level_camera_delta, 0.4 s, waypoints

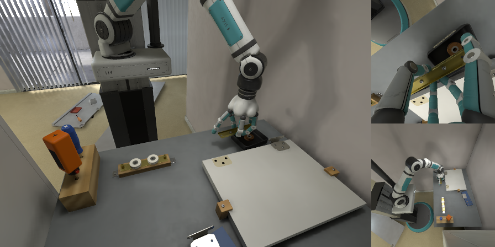R 210 421 532, 0 100 0, 39 0 -92, 26, tips 0 -21 146, 89 -29 145, 12 18 146, -12 18 146, -90 -29 145. Camera 493, 1 59 81, 100 -1 0

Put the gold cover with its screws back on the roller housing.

R394499460500504501486t500516492i500500500m497487494r503487495l500500500
